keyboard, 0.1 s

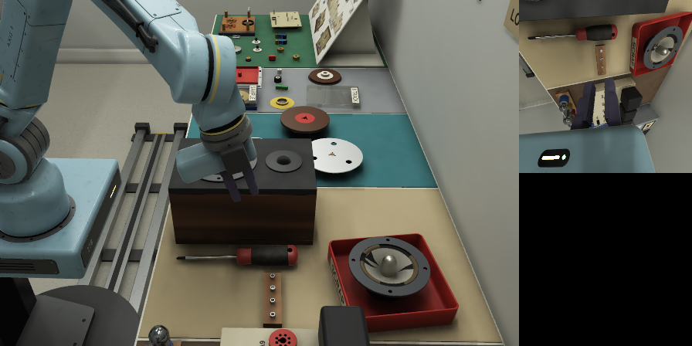R -18 459 582, 28 96 1, 94 -28 18, 15. Base. Camera 641, 0 60 80, 100 1 0

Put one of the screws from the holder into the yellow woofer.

> d6 f1 s14 k2 q10 j2
